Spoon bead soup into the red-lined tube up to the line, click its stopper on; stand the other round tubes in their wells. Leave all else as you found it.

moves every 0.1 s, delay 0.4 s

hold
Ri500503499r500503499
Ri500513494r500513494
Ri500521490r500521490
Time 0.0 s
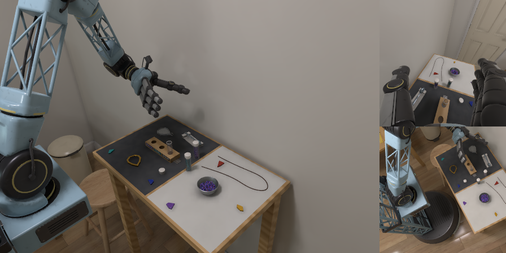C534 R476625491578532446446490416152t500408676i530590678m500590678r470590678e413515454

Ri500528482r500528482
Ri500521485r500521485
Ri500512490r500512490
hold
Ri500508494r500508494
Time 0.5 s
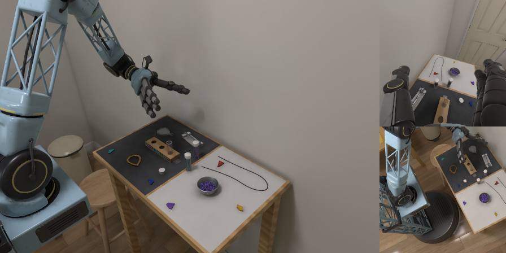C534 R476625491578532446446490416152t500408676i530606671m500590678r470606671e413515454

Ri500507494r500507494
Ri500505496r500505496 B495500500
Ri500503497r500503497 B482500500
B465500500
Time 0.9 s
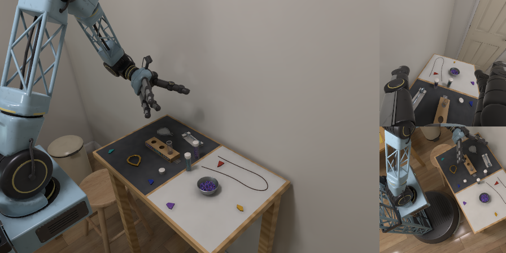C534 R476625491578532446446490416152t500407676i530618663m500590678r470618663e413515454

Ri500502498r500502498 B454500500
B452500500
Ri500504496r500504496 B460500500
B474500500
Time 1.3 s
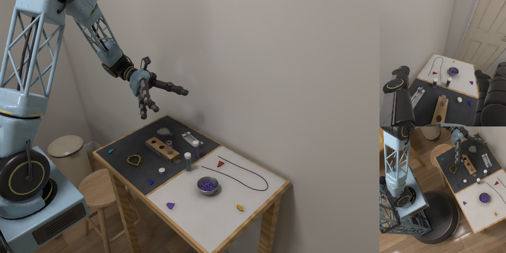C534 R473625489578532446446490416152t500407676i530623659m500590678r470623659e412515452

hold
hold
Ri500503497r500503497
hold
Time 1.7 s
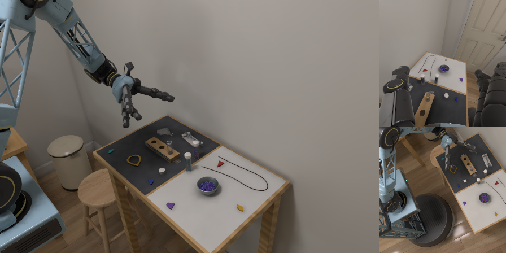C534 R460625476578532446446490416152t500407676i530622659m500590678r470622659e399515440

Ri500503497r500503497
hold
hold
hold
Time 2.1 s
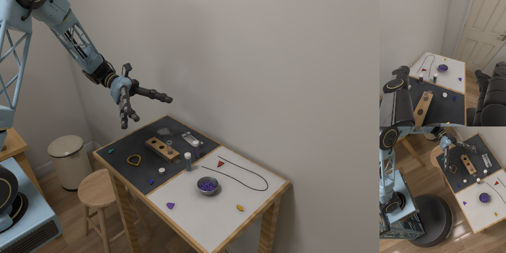C534 R459625475578532446446490416152t500407676i530622660m500590678r470622660e397515438

R502502502501501501500t500503500m500497500
R504505504503502503500t500507500m500493500
R507509508506503506500t500510500m500490500
R510513511509504508500t500511500m500490500
R512516513511506511500t500510499m500490499
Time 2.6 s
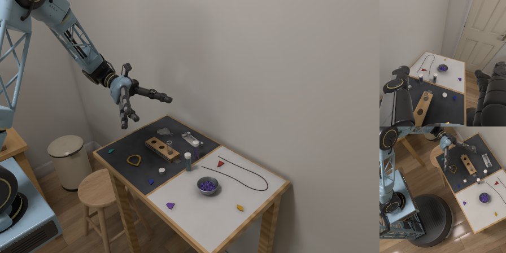C534 R459625475578532446446490416152t500407676i530621660m500590678r470621660e397515438

R514518515513506512500t500508499m500490499
R515519516514506512500t500507500m500489500
R515519516513506513500t500506500m500489500
R514519516513506513500t500507500m500489500
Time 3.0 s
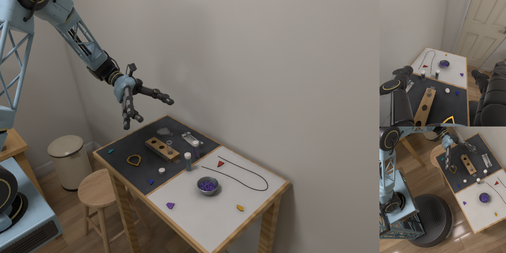C534 R462628478573541446444492418140t500417676i530621660m500580679r470621660e400516438

R515519516514506513500t500507500m500488500
R514519515514506512500t500508500m500488500
R515519516514506513500t500508499m500488500
R514520516513506513500t500509499m500488498
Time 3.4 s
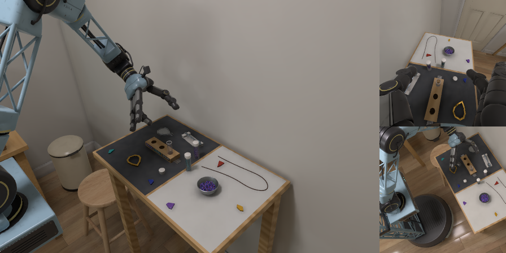C534 R467636485560561448437495422118t500426676i530621660m500567678r470621660e406518437

R515519516514507513500t500509500m500488493
R515520516514507512500t500509500m500488488
R515519516514506512500t500510500m500489484
R514519515514506513500t500510500m500490488
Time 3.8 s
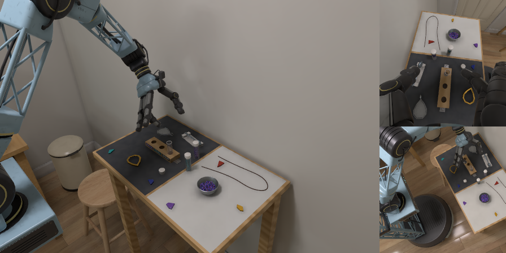C534 R472645492543579456431497427096t500434676i530621660m500553678r470621660e414521435

R514519515514506513500t500509497m500490493
R515520516514506513500t500510492m500490498
R514520516513506512500t500511488m500489500
R513518514513506511500t500511484m500495500
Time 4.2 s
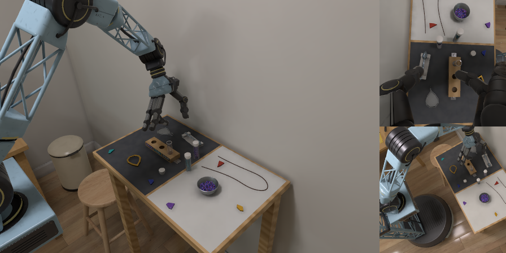C534 R477653499525591467425497434070t500444676i530621660m500537667r470621660e424526433

R512516512512506510500t500511488m500495500
R509511509509504508500t500509493
R505508506506502506500t500508498
R502504503t500506500
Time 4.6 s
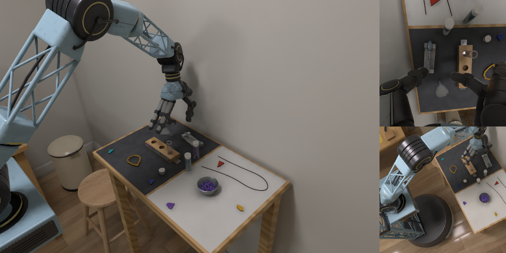C534 R482660506506598482421494440046t500456670i530621660m500526660r470621660e437533429

Rt500505501
R500500500t500506500
Rt500505500
Rt500502500
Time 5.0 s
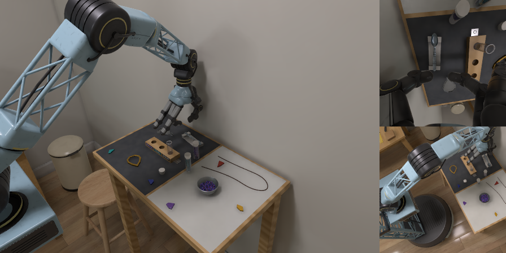C534 R486665511494600494418491444030t500468657i530621660m500521660r470621660e445539426

Rt500502499i500503498m500495498r500503498
Rt500501500i500504496m500500501r500504496
Ri500503497m500498500r500503497
Rt500502500i500502498m500502501r500502498
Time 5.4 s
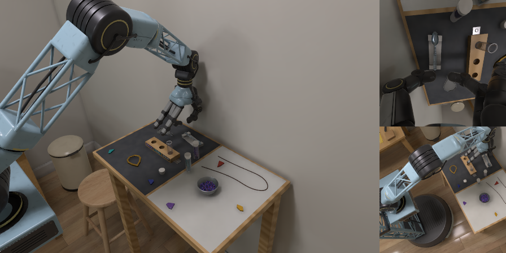C534 R486666511493600495418491444023t500474658i530621660m500521660r470621660e446539425

R501503500
R503508500
R506517501t500501500
R510528503499501501500
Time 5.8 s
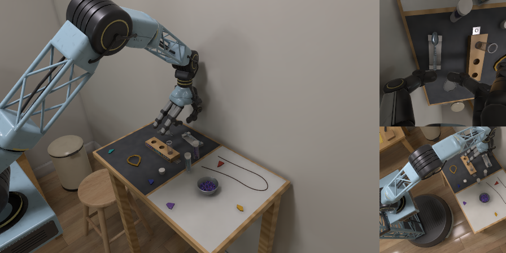C534 R486666511493600495418491444020t500476658i530623658m500519660r470623658e446539425

R511534503
R509532503
R504523502
R503517502t500498501
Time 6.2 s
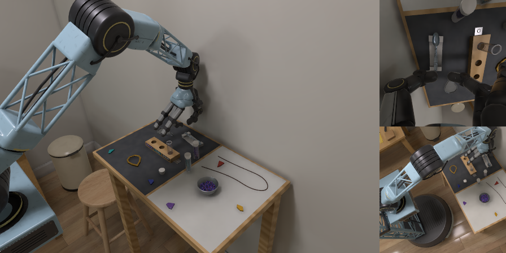C534 R487669511493600495418491443020t500477658i530624657m500520660r470624657e447541426

R502511502499499501500
R502505501t500497501
Rt500496501
hold
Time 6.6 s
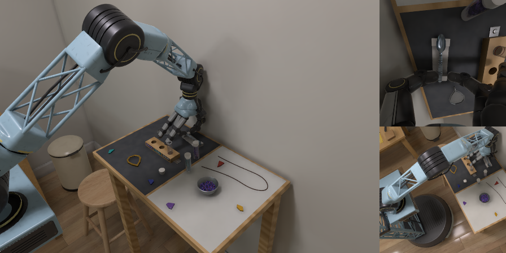C534 R490680512492600495417491444018t500479657i530624657m500520660r470624657e452548430

hold
R503500503t500496500
R504500503t500496500
hold
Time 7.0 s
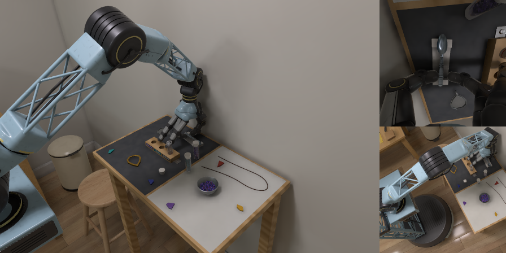C534 R490683512493600495418492444018t500479658i530624657m500520660r470624657e452549430

Rt500495500
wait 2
Rt500502501m500496500
Rt500504501m500495500
Rm500495500
Rt500504500m500495500
Rt500503500m500495500
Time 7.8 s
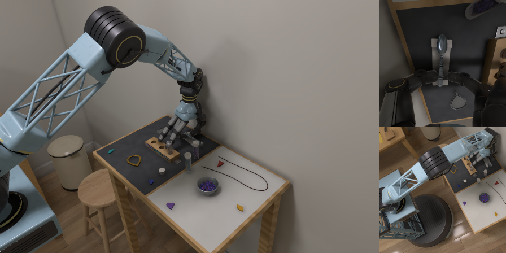C534 R490684512494600496418492444018t500479657i530624657m500520660r470624657e452549430

Rt500503500m500495500
Rt500503500m500495500
Rt500499500m500499500
Rt500500499i500497502m500496498r500497502
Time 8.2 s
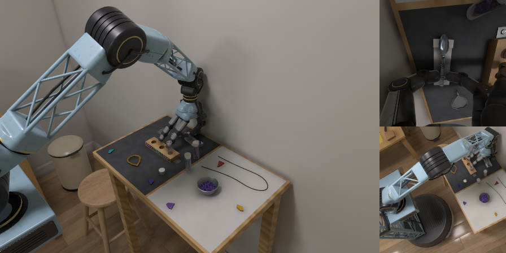C534 R491683512493600495418492444008t500484658i530624657m500515660r470624657e453550430

Rt500501498i500493506m500495496r500493506
R501499501t500502499i500493506m500494497r500493506
R501497502t500502499i500492506r500492506
R501492502i500492506r500492506
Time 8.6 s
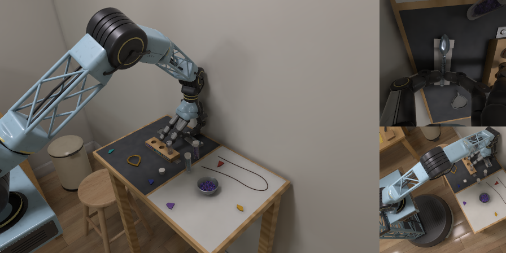C534 R491683512492600495418491444002t500486658i530624657m500512661r470624657e453550431

R501486501i500492506r500492506
R501484501i500492505r500492505
R501486501i500492505r500492505
R500491501
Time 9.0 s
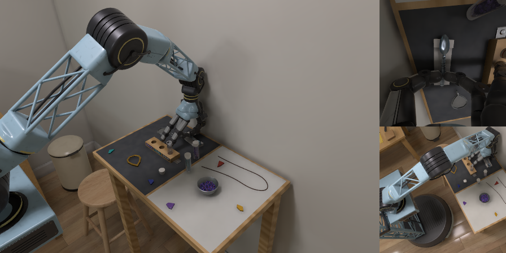C534 R491683512492600494418490444001t500487657i530617663m500511660r470617663e453550431

Ri500493504r500493504
hold
hold
R499492500501500498500
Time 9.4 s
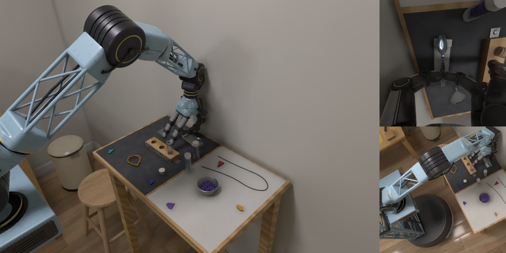C534 R491679512492599494418490444000t500488657i530607670m500511660r470607670e452549430

R497484499502500497500
R493468497503500496500
R492459494503501496500
R496457492504505496500
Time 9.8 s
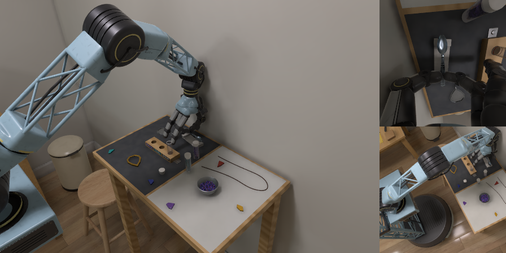C534 R491678512492599494418490444000t500487657i530601673m500511660r470601673e452548429

R501465489505510497500
R506481488506514497500
R510493488508517497500
R512501488508518496500
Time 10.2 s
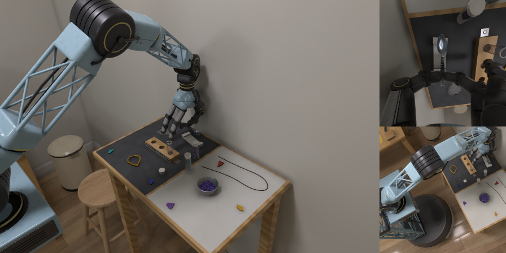C534 R489667511497600498417496444000t500487657i530601674m500510660r470601674e446539425

R513501487508518496500
R513500486508517496500
R513499484509518495500
R513499484509518495500
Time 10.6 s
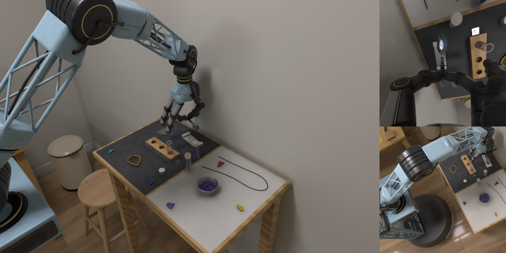C534 R491658507502600507409504460000t500487657i530601674m500510660r470601674e440530417

R512498483509517495500m500494497
R513497483508517496500
R513496481508518496500
R512495481508518496500
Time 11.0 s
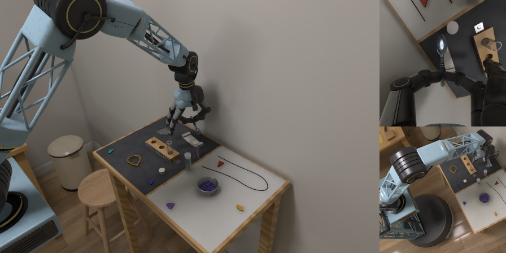C534 R496658502510598517402513485000t500487657i530601674m500510660r470601674e436525412

R512494479508518495500
R512494478508517495500
R511494479508517495500
R510494478508518495500
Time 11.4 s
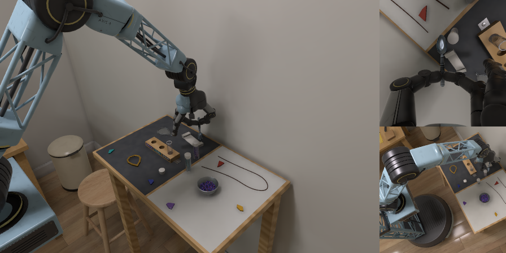C534 R502657496521595525402518511000t500487657i530601674m500510660r470601674e431520409

R510494476508518495500
R510493476508518495500
R510494475508518496500
R509494475508518496500
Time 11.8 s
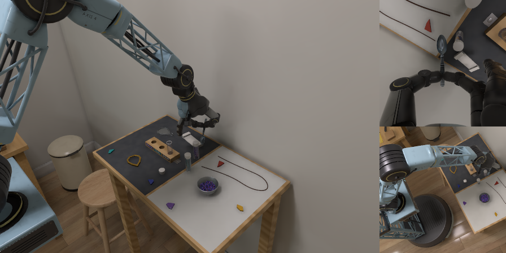C534 R507655488533590529409521537000t500487657i530601674m500510660r470601674e424515408

R508495474508518495500
R508494473508518495500
R507494473507518495500
R507496471507518495500
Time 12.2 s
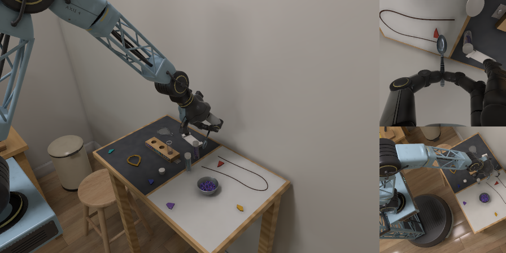C534 R512652478545584530423520561000t500486657i530601674m500510660r470601674e416512410

R505499473508518495500
R505502472508518495500
R504503471507518495500e491504520
R503506471507518495500e495506520
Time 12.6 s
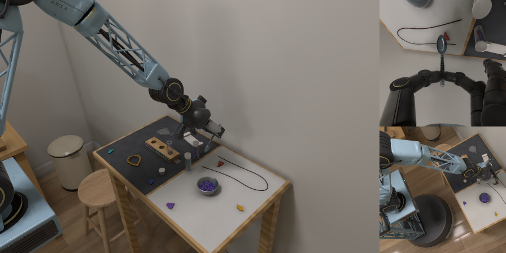C534 R516650467557578527441515580000t500486657i530601674m500510660r470601674e407510416

R502509470507518495500
R502512471508518495500
R501514471508518496500
R500516470508518496500
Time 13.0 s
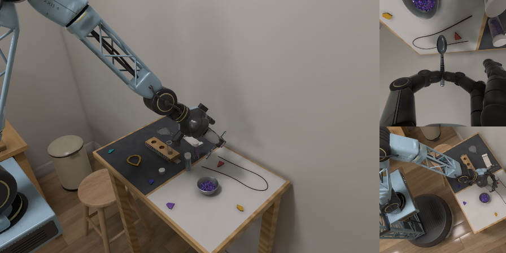C534 R518650456567571521463507593000t500486657i530601674m500510660r470601674e402510424

R499517471507518496500
R498516473507517495500
R498514476506515496500
R499511481505512497500
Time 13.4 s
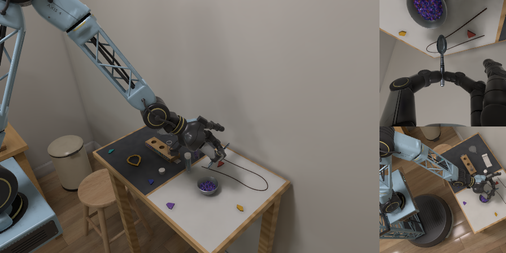C534 R520654444575566511488497599000t500486657i530601674m500510660r470601674e403513430

R499507488503508498500
hold
R499501498
hold
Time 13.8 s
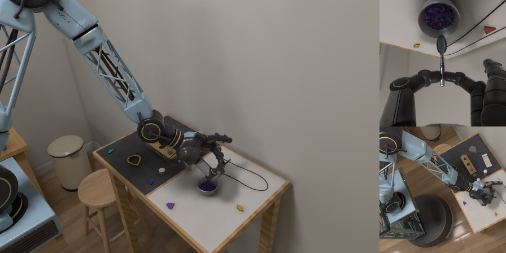C534 R520660433579561500510487599000t500486657i530601674m500510660r470601674e407518437

hold
hold
R500504500500501501500
R500510499499502501500
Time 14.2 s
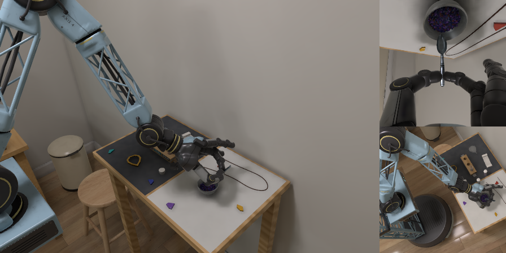C534 R519662430580560496517484597000t500486657i530601674m500510660r470601674e408520439

R500516499498503502500
R500518499498503502500
R501515499500503505500
R502512498501502508500t500502500m500494496
R504508498503501513500
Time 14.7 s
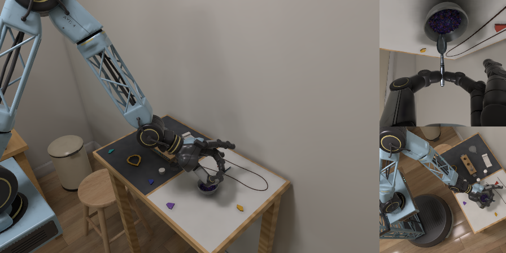C534 R519664430579560495518484597000t500486657i530601674m500510660r470601674e408521441

R504509498505500516500
R504509499506500518500
R502510499507500519500
R499510501507500519500
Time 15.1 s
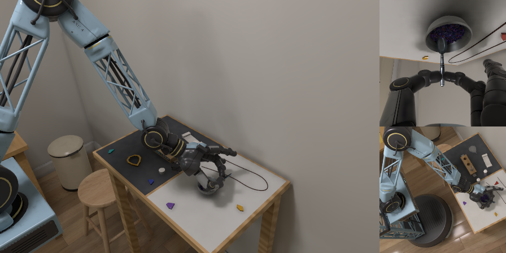C534 R520670429575565491523487596000t500486658i530601674m500510660r470601674e411525445

R498509499507500519500
R498509500506499519500
R500506501506499519500
R501505500507500519500
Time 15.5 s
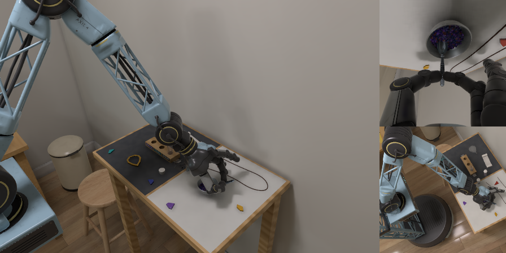C534 R521674429558581496526486596000t500486658i530601674m500510660r470601674e417522434

R503504499507500519500
R504503498507500520500
R505502499507500520500e528516483
R505502499507500520500e529519486
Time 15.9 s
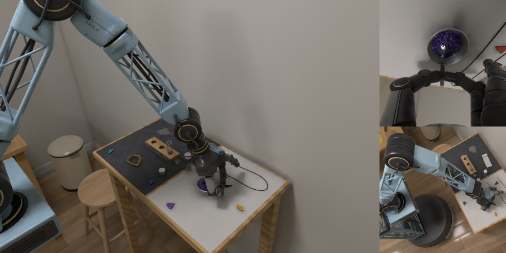C534 R519678429536593502529487595000t500486658i530601674m500510660r470601674e426521421

R504503498507500519500e531522487
R504502498507500519500
R503501499507500519500
R502499500506500518500
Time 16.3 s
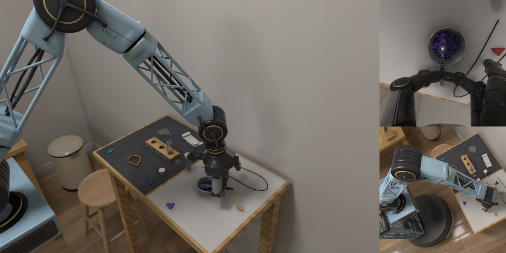C534 R520679429510599509533488594000t500486658i530601674m500510660r470601674e436525413

R500496503505500515500
R497486510504499508500t500503498m500496498
R492475519502497501500
R486465528500494495500
